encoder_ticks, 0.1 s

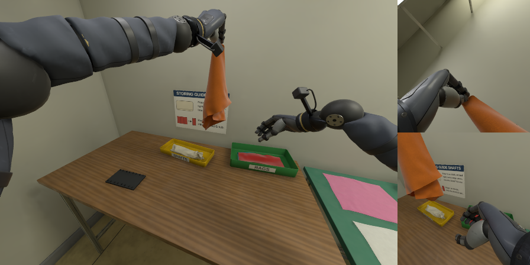R joints 88 64 -62 104 81 -61 66, 596 -237 1166, 20 61 -77, 97 -21 9, 34, tips 15 22 124, 21 71 126, 4 71 125, -13 72 121, -27 74 110. L joints 137 5 -120 53 16 -4 101, 718 -78 1489, 87 -36 -34, -13 49 -86, 0, tips 11 -42 124, 20 -47 124, 4 -53 127, -13 -47 122, -28 -49 110. Torso joints 656. Base. Head 0 26. Camera 142 0 1399, 90 0 -44, 0 -100 0
3054,2778,1339,3234,2975,1352,2799,34,15,22,124,21,71,126,4,71,125,-13,72,121,-27,74,110,3606,2105,678,2647,2227,2001,3198,0,11,-42,124,20,-47,124,4,-53,127,-13,-47,122,-28,-49,110,656,0,0,2048,2048,2343

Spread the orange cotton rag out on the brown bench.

3053,2777,1339,3235,2973,1353,2803,34,15,22,125,21,70,125,4,71,125,-13,72,121,-27,74,110,3626,2098,644,2665,2270,1932,3219,0,17,-61,117,20,-38,121,4,-46,123,-12,-48,122,-27,-49,110,656,0,0,2048,2048,2343
